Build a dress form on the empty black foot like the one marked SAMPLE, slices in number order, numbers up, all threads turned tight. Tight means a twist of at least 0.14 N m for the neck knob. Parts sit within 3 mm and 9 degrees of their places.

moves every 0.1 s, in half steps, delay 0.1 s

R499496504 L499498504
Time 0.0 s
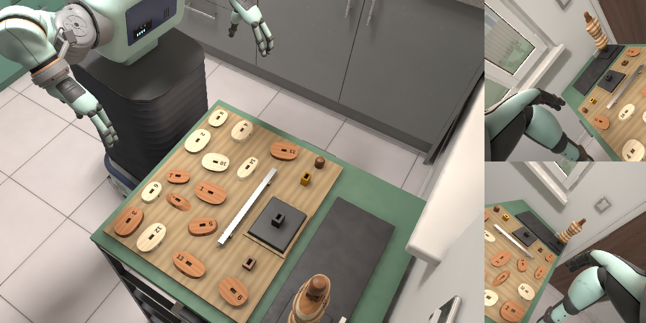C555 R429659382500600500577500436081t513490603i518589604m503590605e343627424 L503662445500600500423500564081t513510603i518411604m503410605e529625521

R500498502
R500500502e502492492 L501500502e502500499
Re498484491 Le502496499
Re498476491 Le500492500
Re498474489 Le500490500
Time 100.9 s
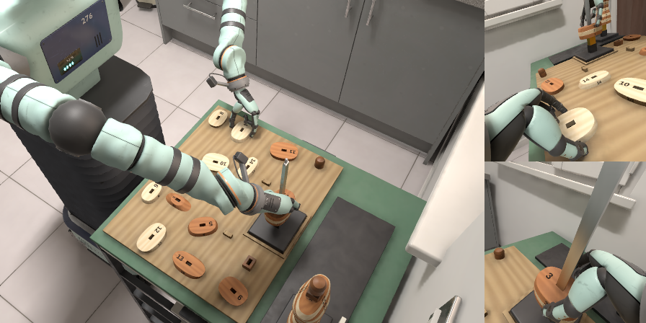C555 R521716371514589544595501469038t513504605i513573605m505537554e431637363 L500740446476589461415500553035t513495605i513430605m505464562e490673544

Rt499497500m500500505 Li500505500
Ri500501500m500500505 Lt499500500i500501500
Rm500500504 Lt500493500i500507499m500500499
Lt500487499i501513498m500500497
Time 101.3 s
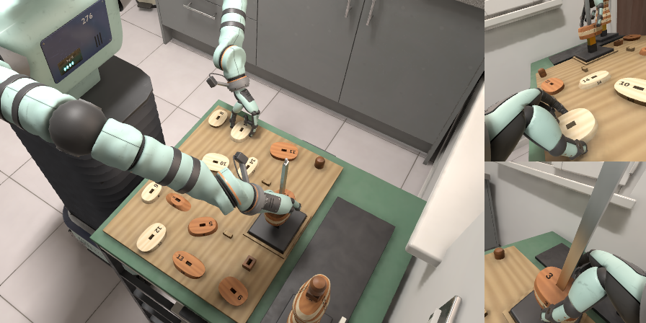C555 R521716371514589544595501469045t513500605i513578605m505537559e431637363 L500740446476589461415500553033t513493605i513432605m505464562e490673544

R496496499m500500502 L498496500t500483498i501516497
R492494492 L499486498m500500497
R484490482 L500472492t501482498i502517497m500500497
R468484468500502500500 L506454481
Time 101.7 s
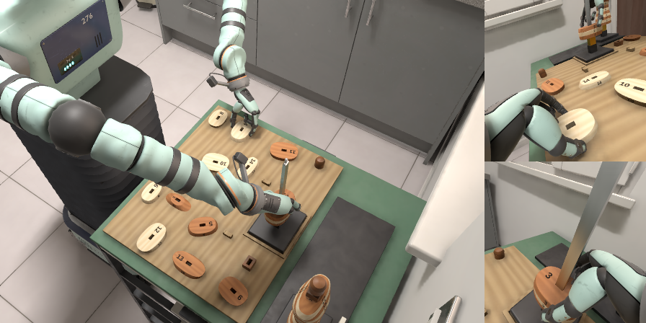C555 R521715370514589544595501469045t512500605i513578605m505536562e431636363 L500739446476589461415500553030t513492604i513434605m505464559e490672544

R456482459500506500500 L514438466m500500497
R449490453500514500500 L522428452i501517497
R445500452500522500500 L526424440e538464451
R445512456500528500500 L529422437500502500500m500500498e537462447
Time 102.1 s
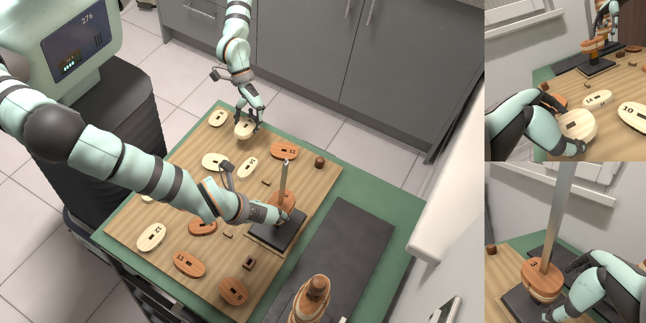C555 R513713362517589543593500463045t512500605i513578605m505536562e424631355 L503727439476589461415500553030t513492604i513434605m505464556e495667539

R446520459500532500500 L532420435
R445524464500534500500e470504470 L532420435
R445524473500534502500e465516465 L531422437m500499499
R445522491500534502500e462526462 L529422437500502500500
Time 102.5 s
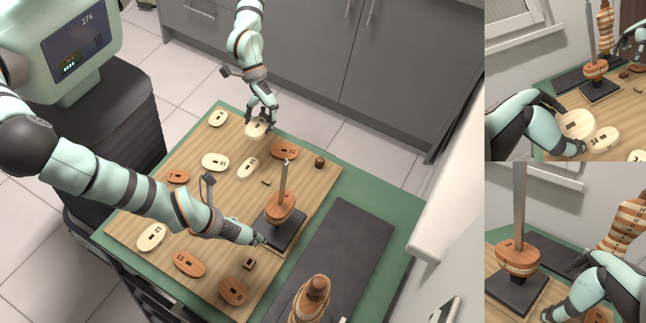C555 R502717352527589537581500442045t512500605i513578605m505536562e416629347 L511710424476589462415500553030t513492605i513434605m505464554e502659528

R444520512500534500500e461534464 L529420437
R444518530500534500500e466540469 L529422437
R445516543500534500500e476544478 L531422437
R445516549500534502500e483552484 L531422437499502498500
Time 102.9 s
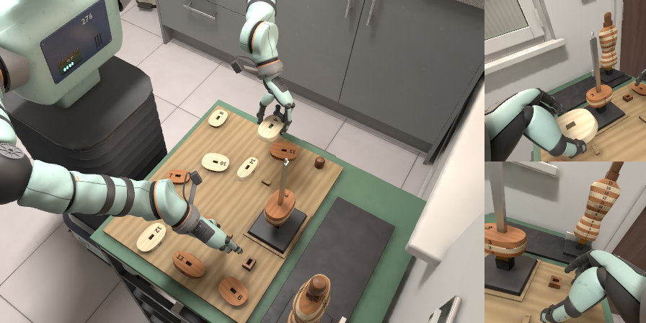C555 R490722353535589529563500422045t512500605i513578605m505536562e406635339 L518694410475589462416499554031t513492605i513434605m505463553e507651514

R447514549498536500500e490558489 L531420437
R447516551498534500500e482592490 L529424437
R449518552500532500500e455654491 L527428438
R450516546500532500500e436696512 L519438443
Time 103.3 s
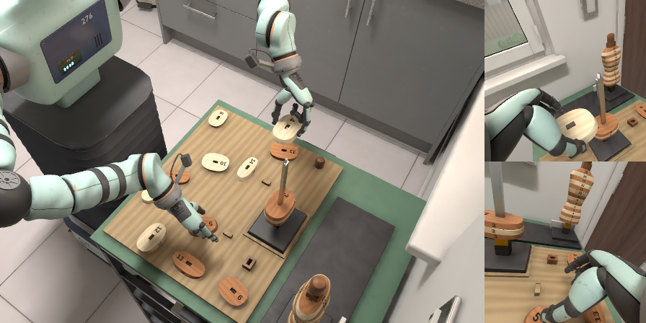C555 R478726364541589518540500408045t512500605i513578606m505536562e402650335 L525677396475589462417500555031t513492605i513434605m505463553e508645500

R454514537498530500500e435698542 L512452449
R465510527499522498500e451650552 L507470463
R477506517499514498500e469592544 L503484478
R489504510498508500500e488544526 L502492492
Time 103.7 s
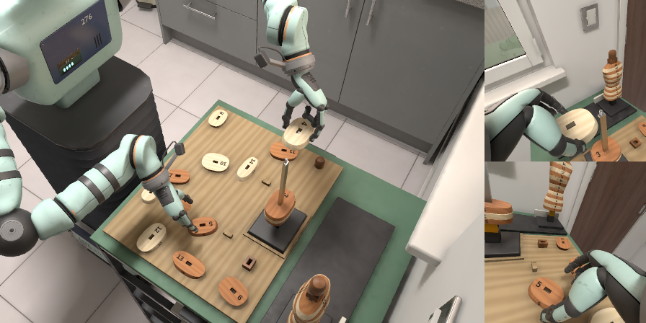C555 R469729371544589510520501402045t512500605i513578606m505536562e389688341 L529667384475589462417500555031t513492605i513434605m505463553e507640487

Re498514510
hold
L497498503500500500500
hold
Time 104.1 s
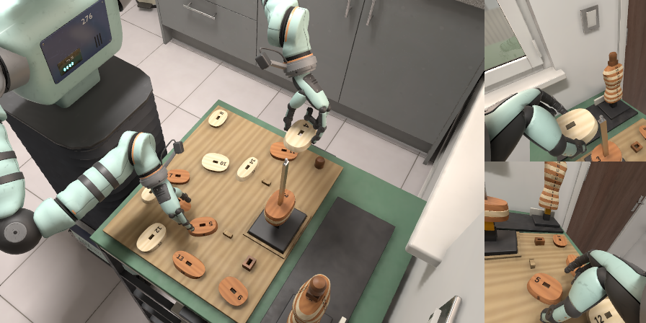C555 R467730372544589507517500401045t512500605i513578606m505536562e387694345 L529666383475589462417500555031t513492605i513434605m505463553e506640485

L498496501
hold
R501496502
R501496504
hold
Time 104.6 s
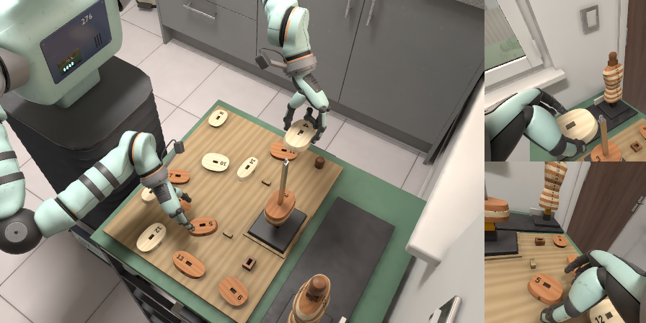C555 R468730373544589507517500401045t512500605i513578606m505536562e387694345 L529666383475589462417500555031t513492605i513434605m505463553e506640485

hold
R500498500
R505504497 L493498494
R512512494e500510508 L489498485
R521522490500500498500e500520516 L482496473
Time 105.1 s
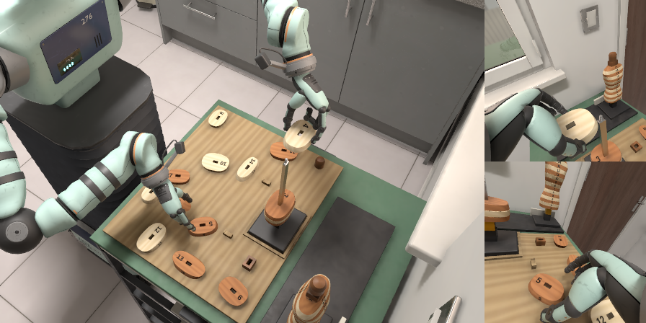C555 R468730372544589507517500401045t512500605i513578606m505536562e388694345 L529666382475589462417500555031t513492605i513434605m505463553e506640485

R526530487e502520517 L473496465
R519532490e500522518 L472498463
R510526494e495524519 L475500465500500500500
R502518499e494520517 L483506477
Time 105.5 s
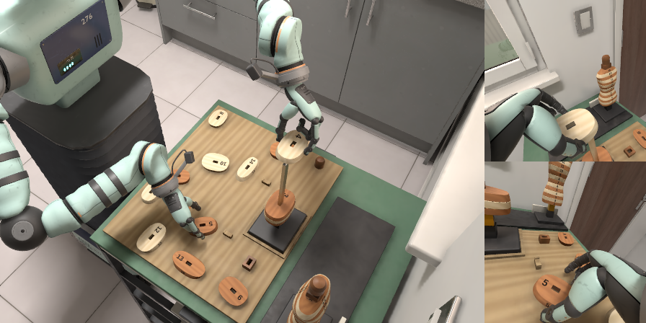C555 R473737370545589508517500401045t512500605i513578606m505536562e388699349 L524666375475589462417500555031t513492605i513434605m505463553e505640478

R500510502e495514513 L488512489
L493516496
L496522501
L498532501
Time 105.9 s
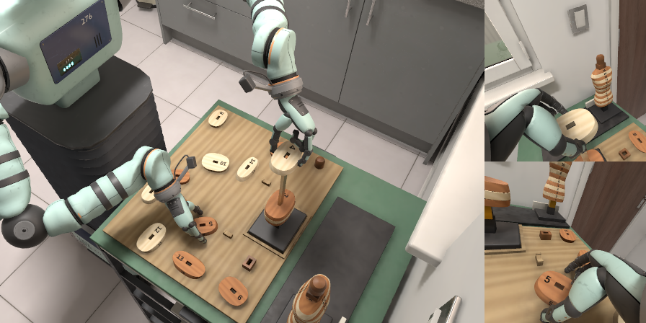C555 R474740370545589508517500401045t512500605i513578606m505536562e386702352 L522669371475589462417500555031t513492605i513434605m505463553e503641475

L500540502
L500554502
L498568501
L498580501
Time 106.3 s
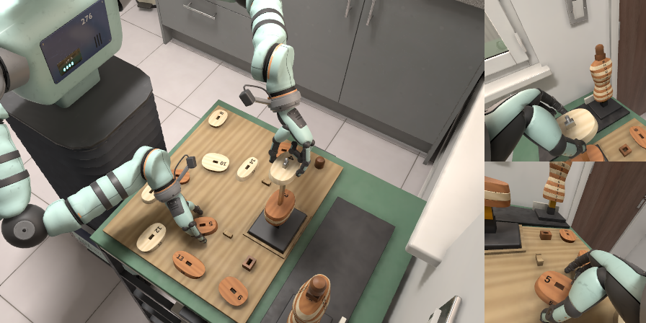C555 R474740370545589508517500401045t512500605i513578606m505536562e386702351 L522679371475589462417500555031t513492605i513434605m505463553e504646475

L498586501
L497586503
L497582503
L498570501
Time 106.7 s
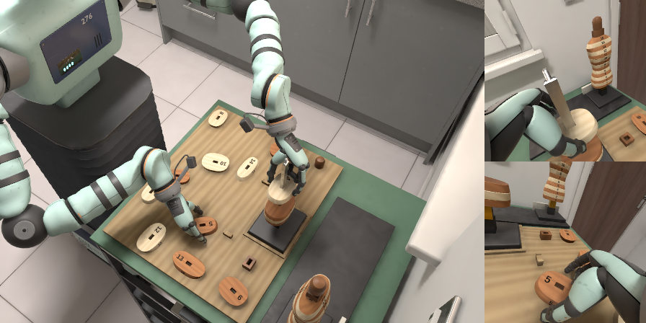C555 R474740370545589508517500401045t512500605i513578606m505536562e386702351 L522699371475589462417500555031t513492605i513434605m505463553e503657475

L500554502500500500500
L498532501
L498514501
L497504503
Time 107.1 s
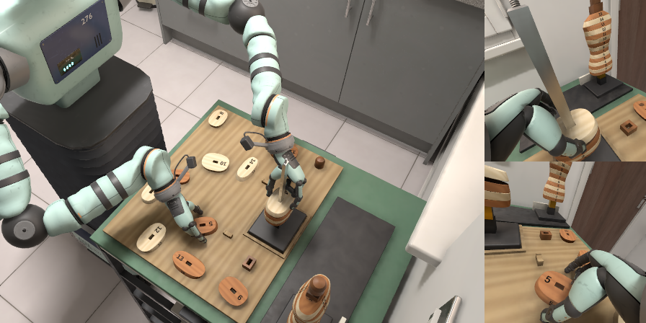C555 R474740370545589508517500401045t512500605i513578606m505536562e386702352 L522711371474589462417500556031t513492605i513434605m505463553e501664474

hold
hold
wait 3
L499498504
hold
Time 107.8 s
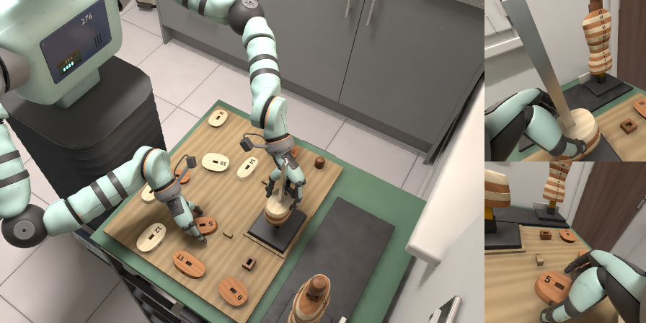C555 R474740370545589508517500401045t512500605i513578606m505536562e386702352 L522712371475589462417500555031t513492605i513434605m505463553e501665474

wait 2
Rt500504500i500496500 Lt501491499i501509499
Lt499500500i500501500
Ri500496500 Lt500501500i500499500
Rt500504500i500496500 Lt500501500i500498500
Ri500496500 Lt500502500i500498500
Rt500503500i500496500 Lt500503500i500497500
Rt500503500i500496500 Lt500508500i500490500m500501503
Rt500503500i500495500 Lt500506500i500491500m500501506
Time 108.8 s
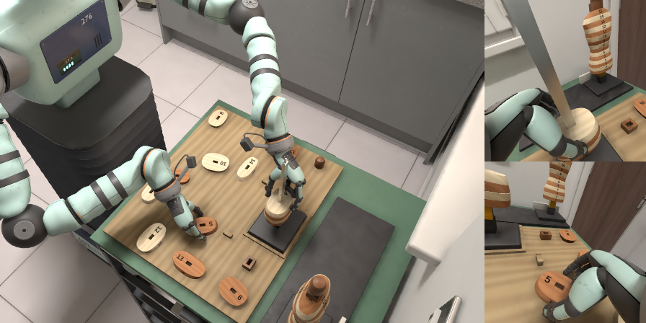C555 R474740370545589508517500401036t513505605i513571606m505536562e386702351 L522712371475589462417500555036t513495604i513431605m505463553e501665474

Rt500504500 Lt500503500i500494500m500501506
Rt500504500i500495500 Lm500500505
Rt500504500i500495500 Lm500500504
Rt500504500i500495500
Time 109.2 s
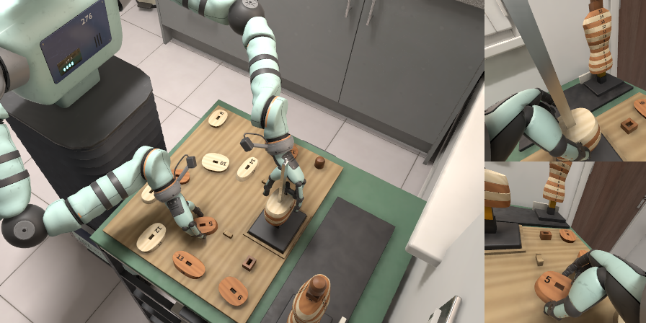C555 R474740370545589508517500401030t513508605i513566606m505536562e386702351 L522712371475589462417500555044t513500605i513423605m505464559e501665474

Rt500503500i500497500
Rt500509499i501491498m500500499
Rt501515498i502485497m500500497
Rt501517498i502484497
R500492502t501519497i502483496m500500497 L501494506
R500482502m500500497e501506506 L505492514t499499500
R506466499500496500500e498508508 L510488529500502500500
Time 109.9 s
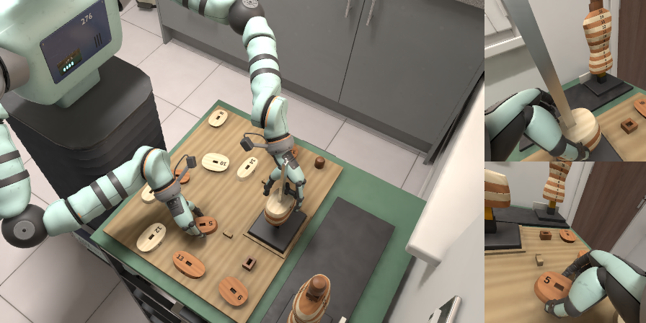C555 R474740370545589508517500401027t513510604i513563605m505536559e386702351 L522712372475589462417500555044t513500605i513423605m505464562e502665475

R514446495500490500500m500500497e502508509 L516482547500504500500e517484541
R523430491500482500500e509494496 L513480567500508500500
R534418487500476500500e522466476 L500484580500516500500
R541412485498472500500m500500498e531446464 L489494590500524500500
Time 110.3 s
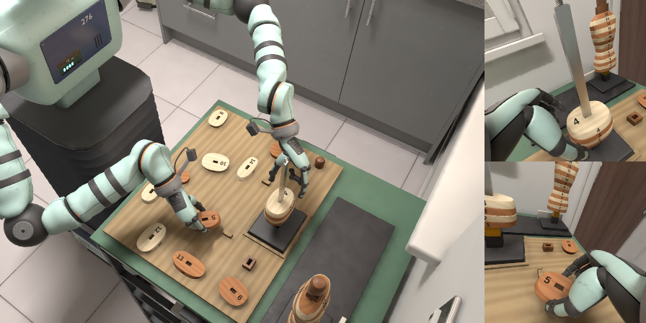C555 R477729368544589511525500403027t513511604i513563605m505537556e387703352 L525709381474589463419500558043t512499605i513423605m505464562e505662485

R543410483500470498500e531440462 L478504593500530502500
R543408483500468498500e531438466 L471508596501534502500
R543406483500468500500m500501498 L471508596502536500500
R543408481500468500500 L470510592500534500500
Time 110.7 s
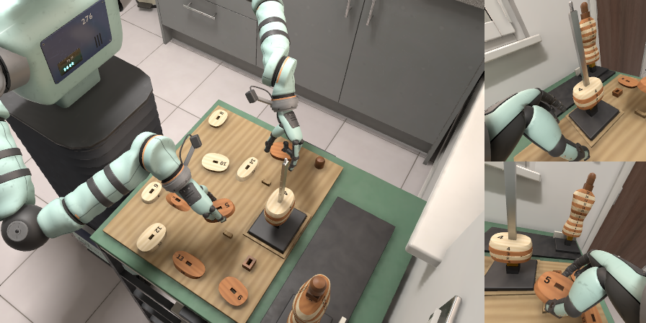C555 R487710365540589521546500411027t513511604i513563605m505537554e393690345 L521710402467589469432500574043t512499605i513423605m505464562e507660505

R543408481500468498500 L471510588500532502500
R543408483500470498500 L477506573501526502500
R543408483500470498500 L484504550501520502500
R543412483500470498500 L490502526501512502500
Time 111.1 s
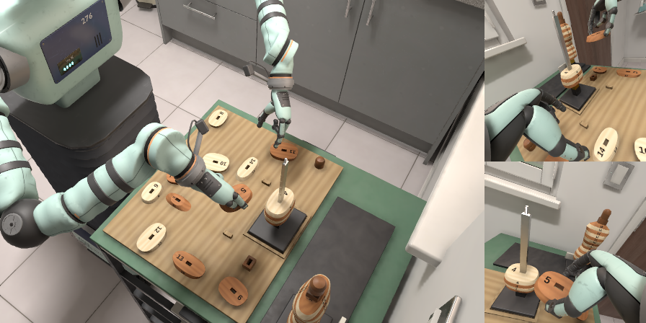C555 R497690361534589530566500425027t513511604i513563605m505538553e400677341 L515712421461589477451501587043t512499605i513423605m505464562e504660521

R545414484500470500500 L493498511
R544424490500476500500 L496496501500502500500
R541440499500484498500
R534458506500492498500
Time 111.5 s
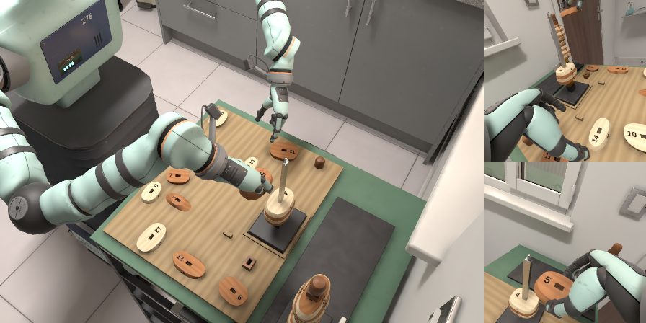C555 R507672358526589537581501441027t513511604i513563605m505538553e410664342 L514713424459589480456500590043t512499605i513423605m505464562e503660524

R523476507
R511488505
R502494500498500500500
hold
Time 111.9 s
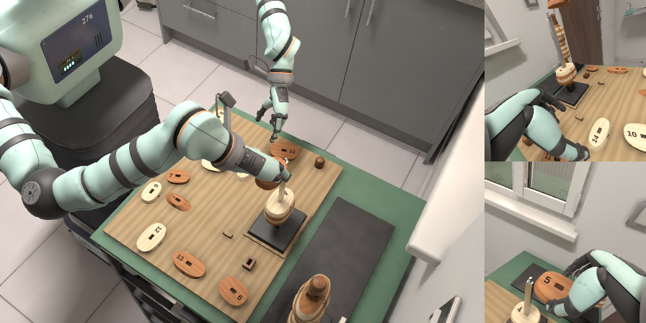C555 R514666360525589538583501444027t513511604i513563605m505538553e416659346 L514713424459589480456500590043t512499605i513423605m505464562e503660524

hold
R498498501500500498500
hold
hold
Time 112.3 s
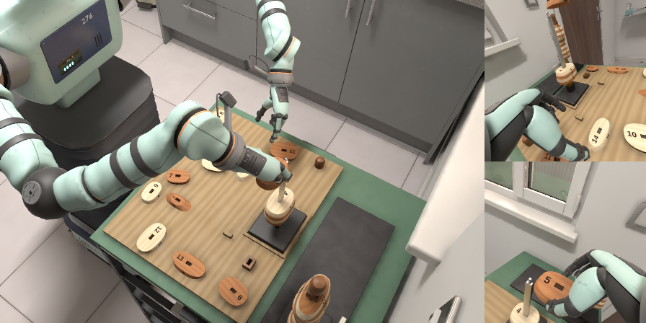C555 R514666360525589538583500445027t513511604i513563605m505538553e416659346 L514713424459589480456500590043t512499605i513423605m505464562e503660524

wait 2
R494496499
L496498499
hold
R496498499
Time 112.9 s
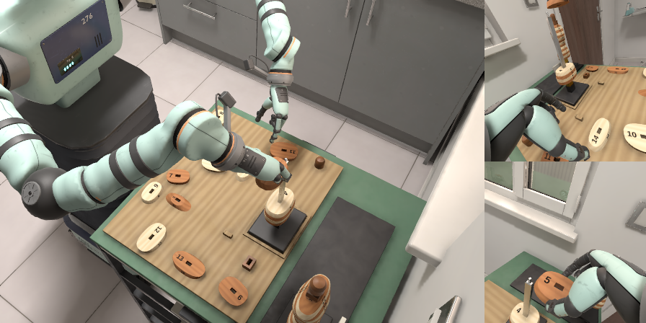C555 R514666360525589538583500445027t513511604i513563605m505538553e416660346 L514713424459589480456500590043t512499605i513423605m505464562e503660524

hold
R498496501t502518497i501483496
R502496509
R508498516
R516498528500500502500
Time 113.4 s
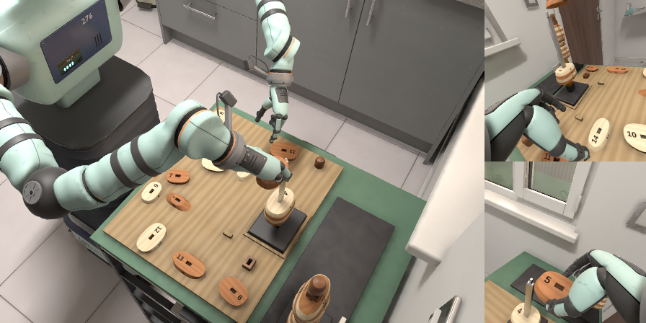C555 R514666361525589538583500445027t514511604i512563605m505538553e416660346 L514713424459589480456500590043t512499605i513423605m505464562e503660524

R522498538
R522500538
R517502531500500500500
R510508519
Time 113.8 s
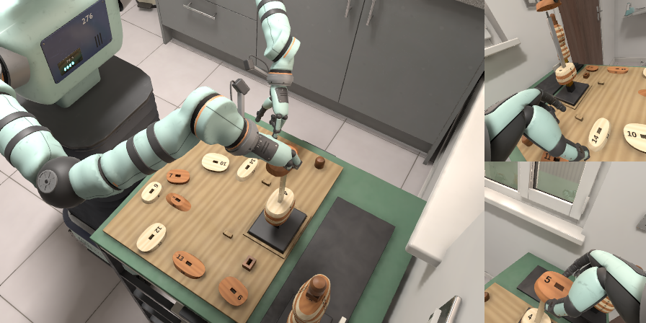C555 R520667368524589538583501445027t514511604i512563605m505538553e421658350 L514713424459589480456500590043t512499605i513423605m505464562e503660524

R502516509
R499522504
R498528501
R496540499
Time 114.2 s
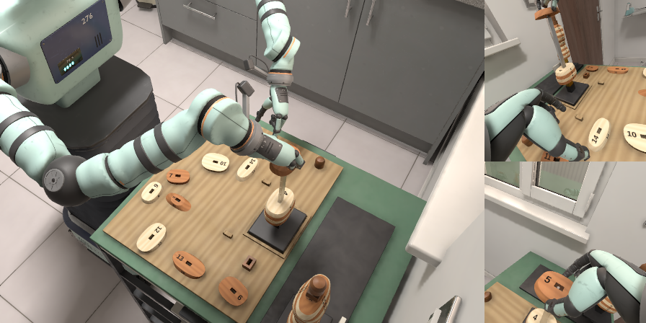C555 R521672370524589538583501445027t514511604i512563605m505538553e423660352 L514713424459589480456500590043t512499605i513423605m505464562e503660524

R496556499
R496572499t500518497
R498584500
R498590500
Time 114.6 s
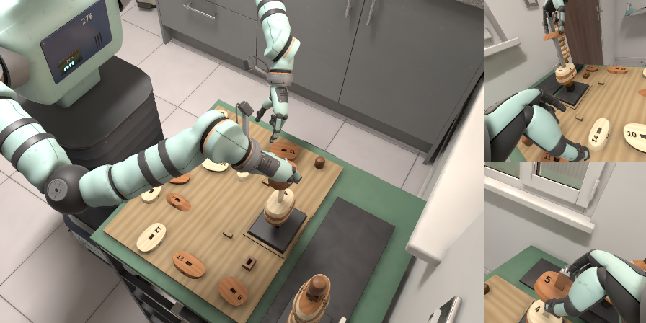C555 R521686370524589538583501445027t514511604i512563605m505538553e420668352 L514713424459589480456500590043t512499605i513423605m505464562e503660524

R498590500
R496576499
R496558501
R496538501
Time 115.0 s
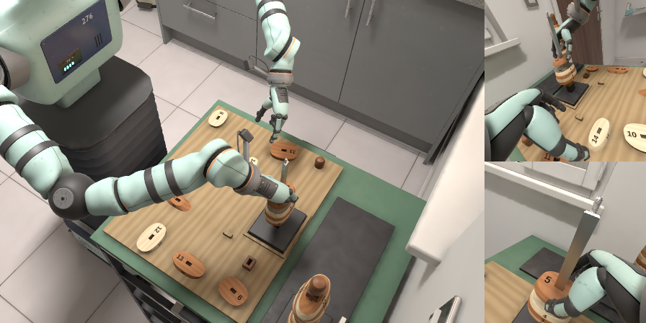C555 R521705370524589538583501445027t513511604i512563605m505538553e418678355 L514713424459589480456500590043t512499605i513423605m505464562e503660524

R496518499
R498504500
Rt499517497
hold
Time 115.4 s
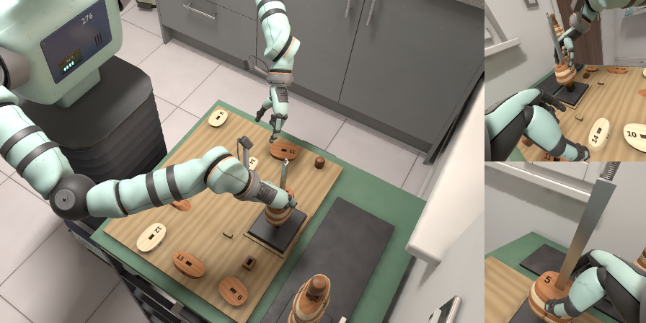C555 R521709370524589538583501445027t513511604i512563605m505538553e417680356 L514713424459589480456500590043t512499605i513423605m505464562e503660524

hold
Rt500509499i501491499 L486500497500504500500t500496500i500506500
R496500499t501500500i500500501 L471504491500508500500
Rt501499500i500501500 L452512487500514500500t500496500
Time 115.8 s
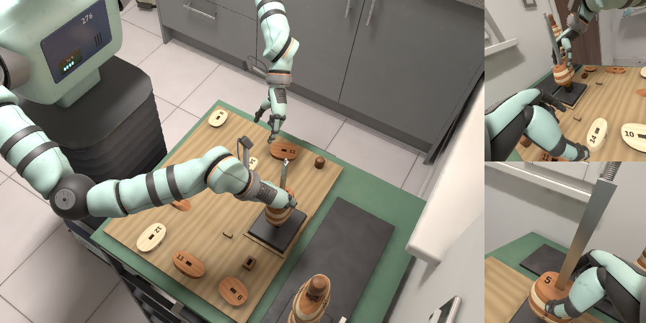C555 R521709370524589538583501445028t513510604i512563605m505538553e417680356 L512714424459589481458500591040t512497605i513425605m505464562e503660524

Rt500499500i500501500 L435518481500518500500t500499500i500501500
Rt500498500i500502499 L421520477500522500500t500496500i500505500
Rt500498500i500502500 L413524476500526500500t500499500i500501500
R491494494t499492500i500511500m500499504 L409526475500526500500t500498500i500503500
